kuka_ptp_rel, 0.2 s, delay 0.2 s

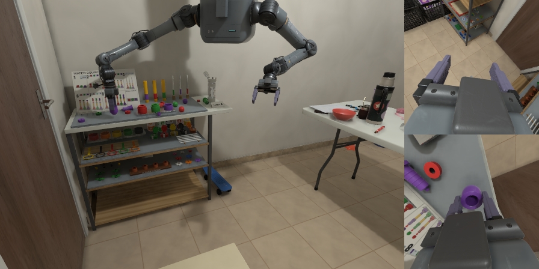R joints 38 58 -47 51 -71 -16 -52, 435 -598 909, 0 0 -100, 85 53 0, 49. L joints -47 42 -2 135 10 -38 36, 357 321 1024, 78 0 -62, 0 -100 0, 94. Torso joints 591. Base. Camera 1463 464 1326, -84 -36 -41, -40 92 0

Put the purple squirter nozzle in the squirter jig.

R: PTP_REL {A1 -1.43, A2 5.33, A3 -2.19, A4 14.06, A5 -0.79, A6 1.85, A7 11.08}
R: GRIP(38.6)
L: PTP_REL {A1 0.08, A2 -0.09, A3 -0.14, A4 -0.11, A5 0.07, A6 0.07, A7 -0.12}
